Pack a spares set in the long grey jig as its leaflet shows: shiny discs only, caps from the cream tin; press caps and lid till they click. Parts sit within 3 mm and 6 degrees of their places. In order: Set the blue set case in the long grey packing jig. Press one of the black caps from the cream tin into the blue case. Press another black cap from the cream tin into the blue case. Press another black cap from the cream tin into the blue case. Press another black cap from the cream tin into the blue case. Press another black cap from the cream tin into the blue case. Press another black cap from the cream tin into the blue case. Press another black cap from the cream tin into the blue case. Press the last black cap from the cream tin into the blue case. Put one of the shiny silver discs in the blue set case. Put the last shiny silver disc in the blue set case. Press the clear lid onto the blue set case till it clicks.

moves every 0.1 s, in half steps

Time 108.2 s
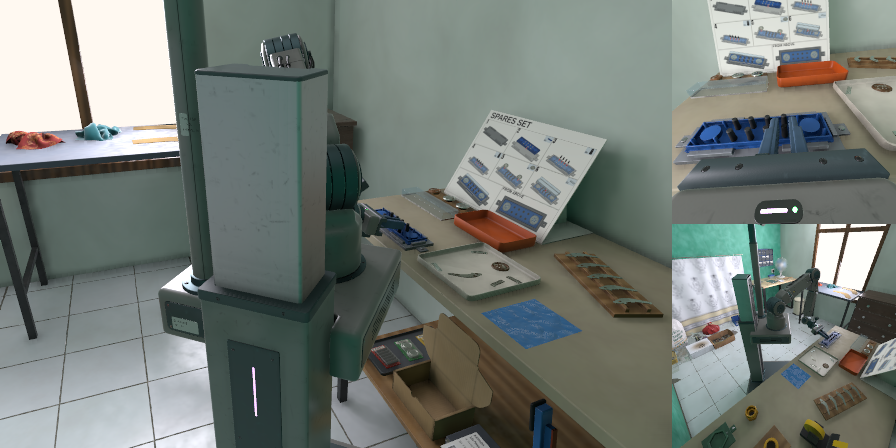C524 R546623537588528538540500408013e473522528

R500482500
R500492500
hold
R502500499500500500497
R502500499500500500497
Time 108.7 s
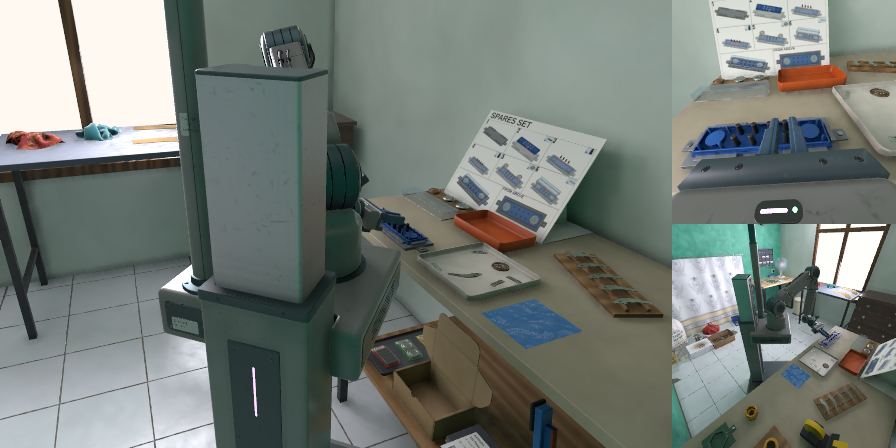C524 R546621537588528538540500408010e473519527

R500500500500500500497
R500500500
R500500500500500500497
hold
R502502499
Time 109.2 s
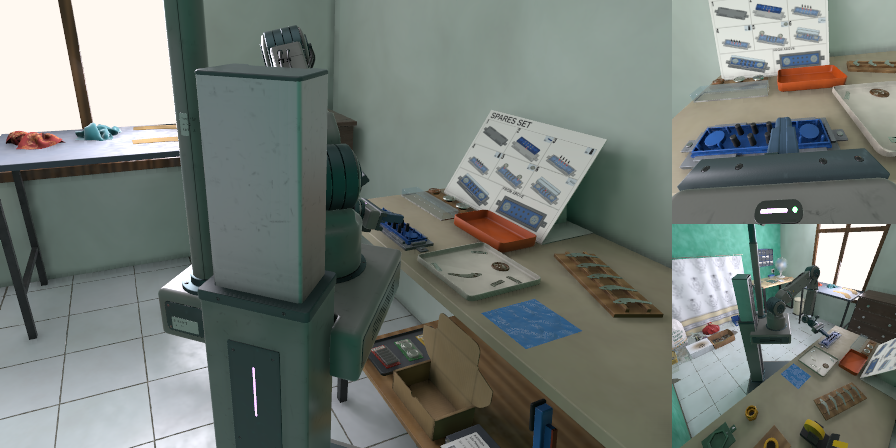C524 R546621537588528538540500408000e473519527

R503510501
R504518501
R503520501
R500520500
hold
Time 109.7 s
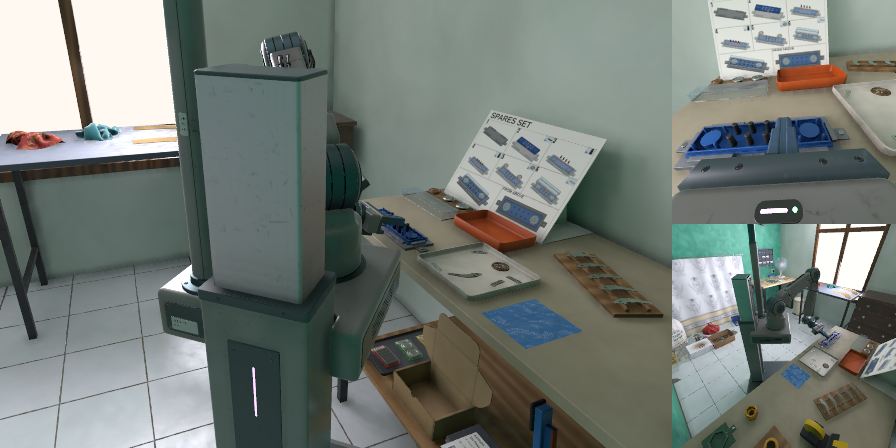C524 R547622537589526538539500408000e473523529

R499516503
R497502503
R499488503
R510478509497498510500
R524480521494496513500
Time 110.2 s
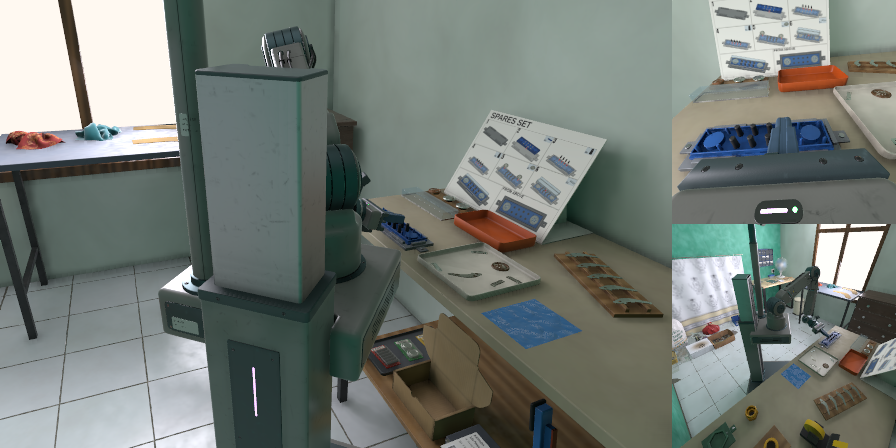C524 R548620538587529539540500408000e475518526

R545490539490494520500
R564498556486492528534
R575500565484490533500
R579500568485488535531e587448464
R579498568483490536500
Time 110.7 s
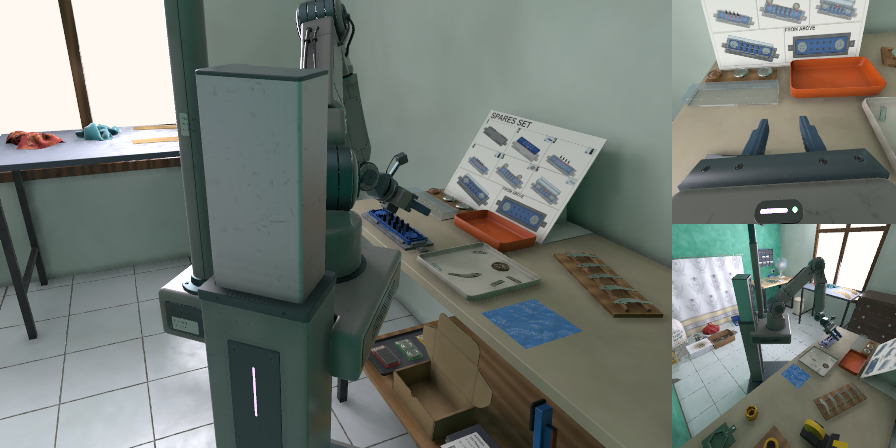C524 R565619553574555539547500412044e495503519

R579498568482490534506
R579498568482490534500
R579500568480492534500
R577500569480494534500
R573500570481496532500
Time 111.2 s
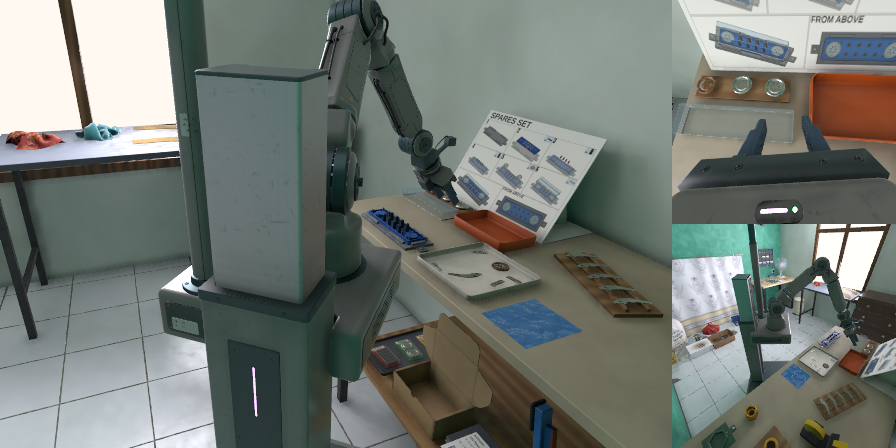C524 R587619571550581531553500415050e511505518

R571500564483496529500
R564502556484496527500e540580543
R545512539488498521500e535572534
R524522526494498513500
R510514511498498505500
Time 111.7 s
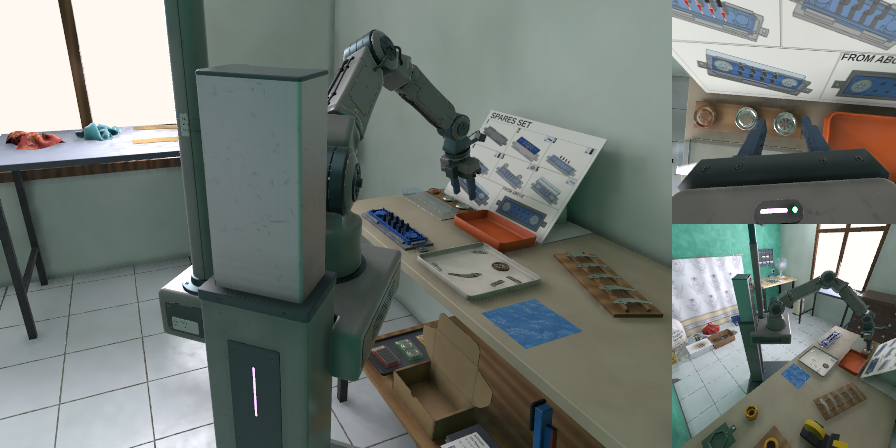C524 R601621584531593521555500417050e521522527

R503506503
hold
hold
hold
R499514496500518500500
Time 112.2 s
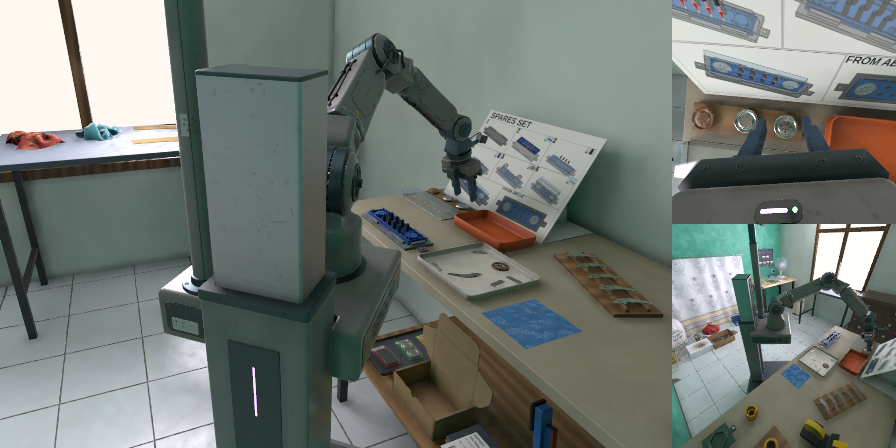C524 R601622584531593520554500416050e521523528

R498528494500532500500
R499532496500524500500
R501524497500510500500
R503512497500504500500
R500506500500502500497
